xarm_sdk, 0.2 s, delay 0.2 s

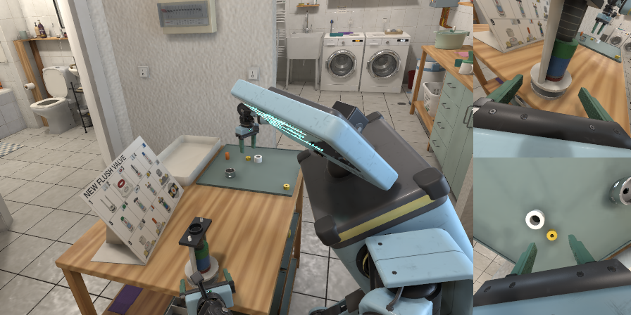R 382 -739 873, 1 0 -100, 74 68 1, 63. L 487 34 852, 28 -91 -32, -95 -30 2, 110. Base. Camera 327 641 1553, 7 -88 -47, -100 -5 -6
right.set_servo_cartesian([382.3, -739.1, 873.3, 179.3, 0.4, 132.7])
right.set_gripper_position(485)
left.set_servo_cartesian([487.0, 34.3, 852.4, 176.7, -71.1, -69.6])
left.set_gripper_position(850)
base.move(0.0, 0.0, 0.0)

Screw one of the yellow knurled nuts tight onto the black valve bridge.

right.set_servo_cartesian([382.2, -739.0, 869.9, 179.4, 0.5, 132.6])
left.set_servo_cartesian([487.6, 32.4, 852.0, 176.7, -71.1, -69.6])
base.move(0.0, 0.1, 0.0)
